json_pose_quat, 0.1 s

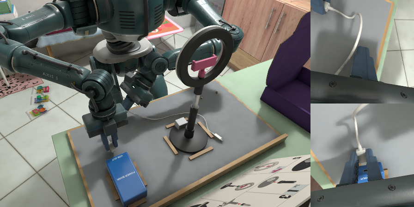R 473 -279 45, 13 -1 -99, 0 100 -1, 15. L 372 -209 46, 10 -70 -71, -99 -14 0, 0. Base. Camera 878 -368 598, -62 36 -69, 48 88 3
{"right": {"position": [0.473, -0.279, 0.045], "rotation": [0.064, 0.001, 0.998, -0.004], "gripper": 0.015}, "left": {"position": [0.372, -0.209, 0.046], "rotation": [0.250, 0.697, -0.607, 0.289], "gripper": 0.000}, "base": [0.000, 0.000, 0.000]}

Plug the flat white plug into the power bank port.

{"right": {"position": [0.477, -0.280, 0.044], "gripper": 0.000}, "left": {"position": [0.371, -0.210, 0.039]}}
